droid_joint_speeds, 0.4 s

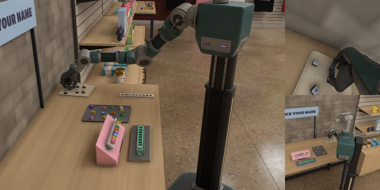R joints -12 42 47 67 19 -58 30, 261 -758 9, 0 0 -100, 25 -97 0, 2, tips 18 34 106, 18 58 108, 7 44 72, -10 41 64, -21 39 58. Torso joints 775. Base. Camera 1329 456 678, -76 -51 -41, -56 83 2

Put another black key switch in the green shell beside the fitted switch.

[-0.17, -0.01, 0.08, 0.33, 0.08, -0.21, 0.04, 1.00, -0.002, -0.001, 0.003, 0.000, 0.000, 0.000, 0.000, 0.000, -0.007, 0.000, 0.000, -0.004, -0.001, 0.001, -0.006, -0.001, 0.000, 0.000, 0.000]
